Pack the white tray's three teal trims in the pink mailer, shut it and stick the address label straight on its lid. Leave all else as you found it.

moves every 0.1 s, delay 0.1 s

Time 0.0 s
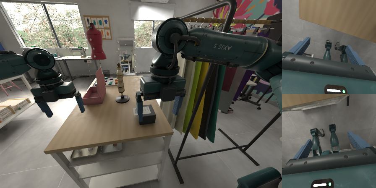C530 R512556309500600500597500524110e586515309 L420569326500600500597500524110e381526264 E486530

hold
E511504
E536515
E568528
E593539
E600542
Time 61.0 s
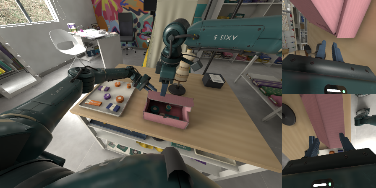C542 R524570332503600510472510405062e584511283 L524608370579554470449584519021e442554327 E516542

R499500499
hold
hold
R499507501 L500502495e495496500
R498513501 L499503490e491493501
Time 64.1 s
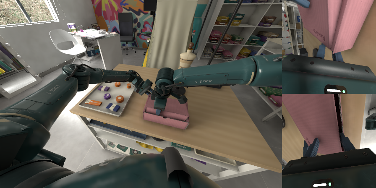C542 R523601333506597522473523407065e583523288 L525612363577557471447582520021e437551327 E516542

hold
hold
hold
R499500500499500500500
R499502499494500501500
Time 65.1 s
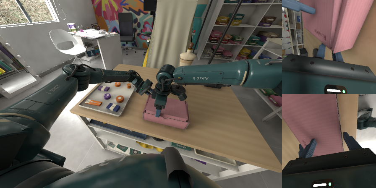C542 R523604332501600505471506404084e583528290 L525612363577557471447582520021e437551327 E516542

R500509499
R500506499
hold
R500503499
R500493499e500494499
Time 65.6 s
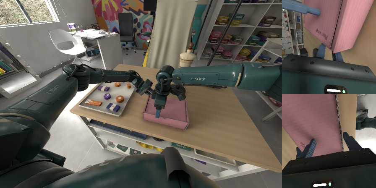C542 R523606332501600502471502404084e583530290 L525612363577557471447582520021e437551327 E516542

R505482501499500500500e502487497
R520475506504501498500
R536478512508502495500 L501500503
R550485517511503492500 L504499512
R556492519513504491500 L509494516502502501500
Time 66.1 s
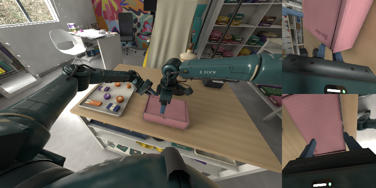C542 R531597334504600507470508405084e587524287 L525612363577557471447582520021e437551327 E516542

R559494520514505491500 L517480506507510503500
R560494520514504491500 L523466493512518505500
R560493520515504490500 L525458484515522506500
R560494520515504490500 L523459481516524507500
R560495520514504491500e518497483 L520465481516525507500
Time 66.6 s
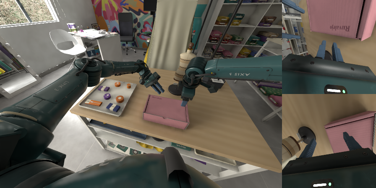C542 R562593344522593530467536413084e601519277 L534600364566566465449574543021e451544327 E516542

R560497520514504491500 L517471482516525507500
R560498520514505491500 L512478484516525507500
R559501519514505490500 L509483485516525507500
R559503519515504490500e518520488 L507488487516524507500
R559504520515504491500 L506491488516524507500
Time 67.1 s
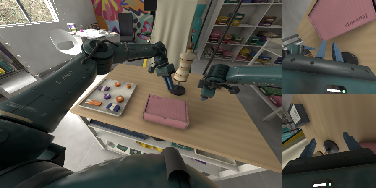C542 R594592355540577550469562428084e610521269 L542585354539585463470549582021e466530324 E516542

R560505519515505491500 L505492488516525507500
R560505519514505491500 L505492488515525507500
R559506518514504491500 L504491489515525507500e515480487
R559506518515504490500 L505491490516525507500e514478486
R557506518515504490500 L505491490516524506500
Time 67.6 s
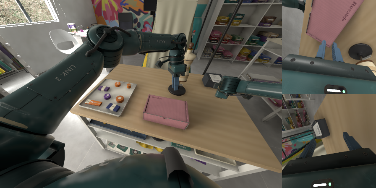C542 R625594364555555563477583449084e616532265 L545581348513597479507521598021e475521318 E516542

R552506516513504492500 L505492491514521506500
R540504512510503494500e496518507 L504494494510516505500
R526502509507502496500e493509510 L503496496507511503500
R512501505e495502506
hold
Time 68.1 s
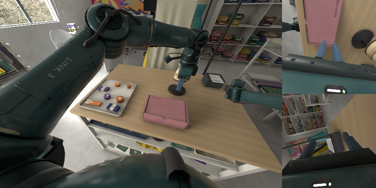C542 R649597371565533568487594467084e615542268 L547577344500600499539501592021e480513313 E516542

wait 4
R499500500
hold
hold
hold
B500498507
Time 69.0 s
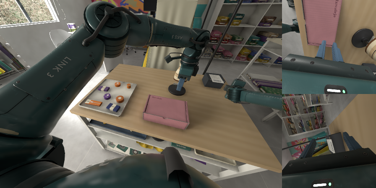C542 R649597372565532569487594468084e614541268 L547577344500600500540500592021e480512313 E516542

B499491523
B498485539
B497482546
B497484539
B498491522
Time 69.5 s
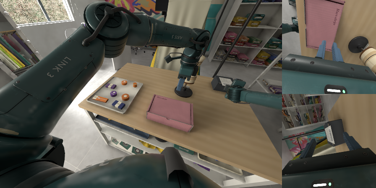C542 R649597372565532569487594468084e614541267 L547577344500600500540500592021e480512314 E516542

hold
hold
hold
hold
hold
R507504504500501500460
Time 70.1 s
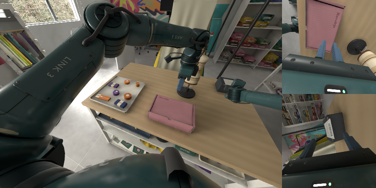C542 R649597372565532569487594468084e614541268 L547577344500600500540500592021e480512313 E516542

R513508508500501500460
R516510512500501500460
R516509514500500500460
R514507514500500500468
R512505513
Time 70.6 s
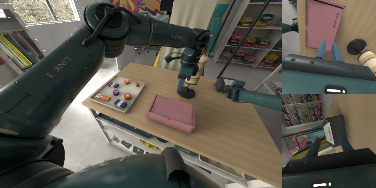C542 R656600376566532568486594468053e610547273 L547577344500600500540500592021e480512313 E516542

R507503508
hold
hold
hold
hold
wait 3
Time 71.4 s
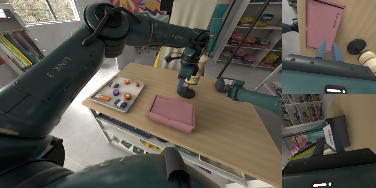C542 R659602379566532568486594468030e606551276 L547577344500600500540500592021e480512313 E516542

R501500499
hold
R500500500
hold
R500500500500500500470
R500500500
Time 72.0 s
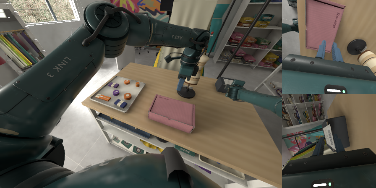C542 R659602379566532568486594468030e606551276 L547577344500600500540500592021e480512313 E516542

hold
hold
hold
hold
R500498499
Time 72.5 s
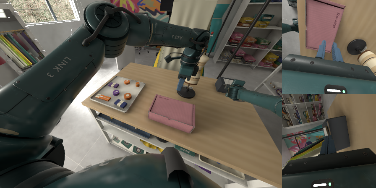C542 R659601379566532568487594468000e606551276 L547577344500600500540500592021e480513313 E516542

R499492498
R498483494
R495475488
R492471482
R487468476
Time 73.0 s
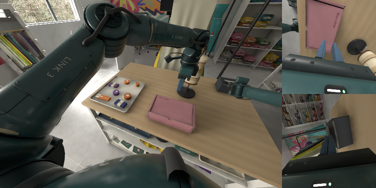C542 R657594376566532568486594468000e611545272 L547577344500600500540500592021e480513313 E516542

R479472472e520470471
R467481469501500500500e516476474
R456491469501500499500
R449497469
R446501470501501499500e501491496
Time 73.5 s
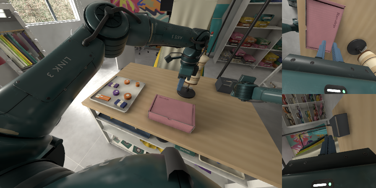C542 R641583361566531568487594469000e620532259 L547577344500600500540500592021e480512313 E516542

R446502470e496488503
R445502469501500499500e493490508
R446502469501500499500e493496510
R445502470502501499500e490500516
R444503472e484503523
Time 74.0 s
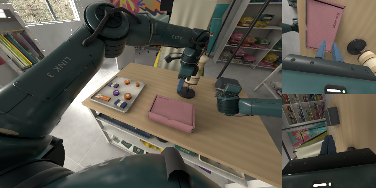C542 R612584345567529569488595472000e619528259 L547577344500600500540500592021e480513313 E516542

R443503475501501499500
R442502478
R440502481501500499500e466507538
R439503485e452496543
R438503489e437486544
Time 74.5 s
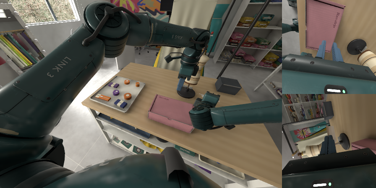C542 R582585333567527569489596474000e608530273 L547577344500600500540500592021e480513313 E516542

R438501493501501499500e427481539
R439501494e421482531
R440501494501501499500e420482521
R448501494e430484511
R461501496e448489503
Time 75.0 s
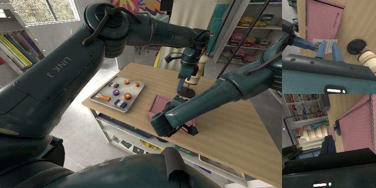C542 R549586329568524569490597476000e571521292 L547577344500600500540500592021e480512313 E516542

R477501498e470494500
R490500499
hold
R500500500
hold
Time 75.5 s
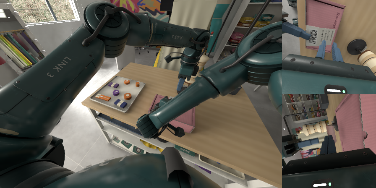C542 R541586328568525569489597476000e556518292 L547577344500600500540500592021e480512313 E516542

R499505501 L500504500500500500480
R496514501500499500500 L499512500
R494521500500498500500 L499520500
R495522497 L499525499
R497521496 L499527499
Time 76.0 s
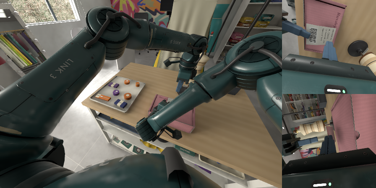C542 R539592328567525570490597476000e554522294 L547582344500600500540500592000e479514314 E516542

R498519495 L499527499
R498516496 L499526499
R498512497 L499522500
R499508498 L499515500
hold
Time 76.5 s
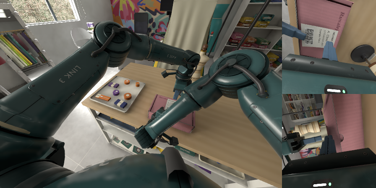C542 R538600326567525571490597476000e550529295 L547595343500600500540500592000e480520316 E516542

hold
hold
L501508500
L501517501e501514504
L501521501e501517504
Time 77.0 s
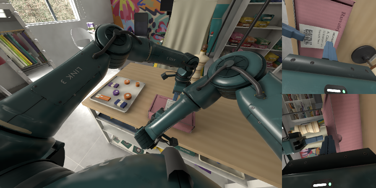C542 R538601326566525571490597476000e550530295 L547598343500600500540500592000e480522316 E516542

L500518501
L500514500
L500509500
L500508500
hold
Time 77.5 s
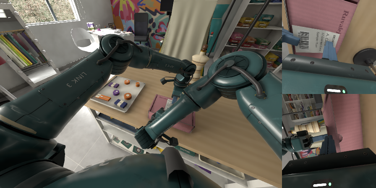C542 R538601326566524571490597476000e550530296 L547604344500600500540500592000e480527318 E516542

hold
R500501500500500500516
hold
hold
hold
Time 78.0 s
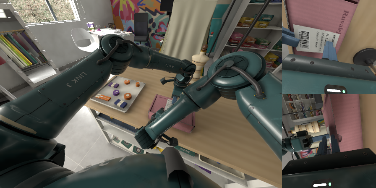C542 R538601326566524571490597476016e550530296 L547604344501600500540500592000e480527318 E516542

R498500496
R495499489
R499496483
R508491480
R519486480e510484498 L500503500
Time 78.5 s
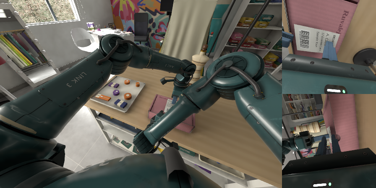C542 R537600320566524571490597476016e550531296 L547604344501600500540500592000e480527318 E516542

R528483482e515477496 L500496500
R534481485e520473494 L497492494
R538480486e515467490 L493492484
R539480487e515465488 L490498479
R540481487e511464485 L491505482
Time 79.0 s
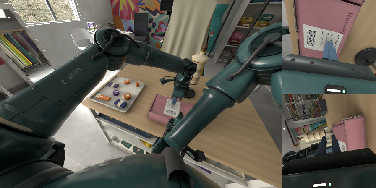C542 R553590312566524571490597476016e557518293 L545602339500600500540500592000e478524318 E516542

R536484489e511470485 L494509488
R528487491 L497509494
R518492494 L499507499
L500505500
L500501499
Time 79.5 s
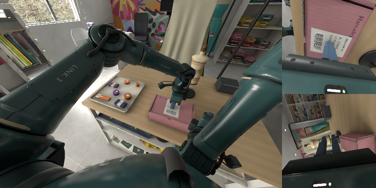C542 R568583307566525571490597476016e564504286 L543605335501600500540500592000e475521319 E516542

L499495498
L496491492
L492492483
L491500479
L493506483
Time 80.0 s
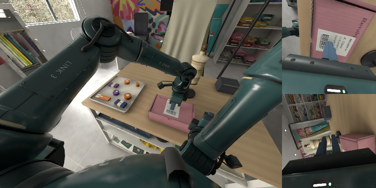C542 R568583307566524571490597476016e564504286 L541602330500600500540500592000e473518318 E516542

L495509490500500501500
L498509496
L499508498
L500505499
hold
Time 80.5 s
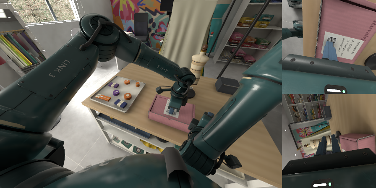C542 R568584307566524571490597476016e564504286 L539605327500600500540500592000e472517318 E516542

hold
hold
hold
R501500501
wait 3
R501500501500501500540 L500493499500500500540
R501500501500501500540 L498480500500500500540
R500500500500500500540 L487465503500500500540
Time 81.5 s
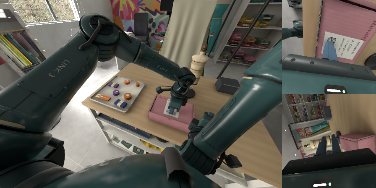C542 R568583307567524571490597476022e564504286 L539604326500600500540500592000e472517318 E516542

R499500499500499500540 L475458506499500500540
L465458508499500500540e462472498
L462463508499500500540
L467471507500500500534
L476479505
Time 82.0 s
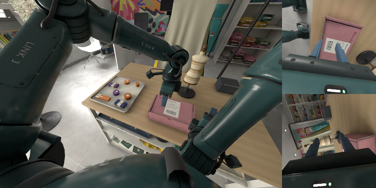C542 R568584307566524571490597476067e564505286 L526584329501600500540500592046e456504317 E516542

L488489503
hold
hold
L500500500
hold
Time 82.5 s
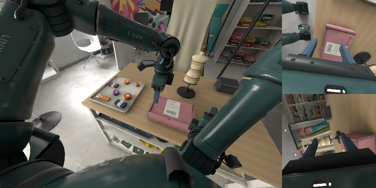C542 R568584307566524571490597476071e564505286 L519579331501600500540500592071e449502316 E516542

hold
hold
hold
hold
hold
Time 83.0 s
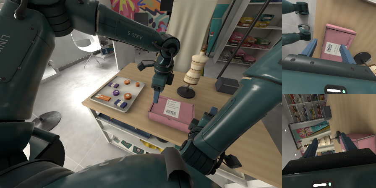C542 R568584307566524571490597476071e564505286 L519579331500600500540500592071e449502316 E516542

done
